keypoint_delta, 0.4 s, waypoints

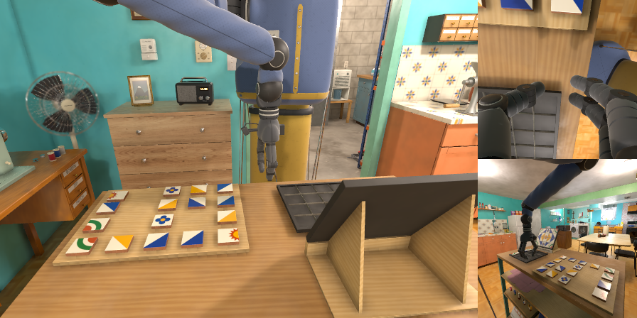R 90 364 767, 1 100 -1, -8 1 100, 38, tips 0 -31 177, 15 29 178, -15 30 178. Camera 1296, -1 39 92, 100 2 0

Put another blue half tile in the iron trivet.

R370510499500501496498501504t500500500i500500500m500500500
